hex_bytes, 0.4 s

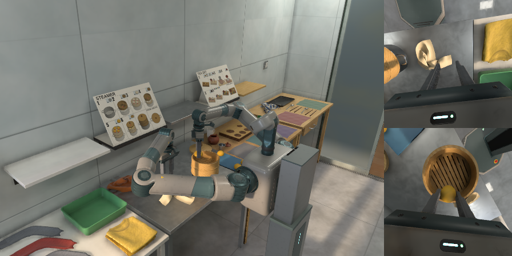R 52 911 1668, 0 100 1, 9 1 -100, 48. L -125 928 1429, 0 100 0, -63 0 -77, 50. Base. Camera 1126, 1 40 92, 100 -1 0

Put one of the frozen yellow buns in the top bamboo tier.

80280A8D6800800800A258008008008008008009C6800800800
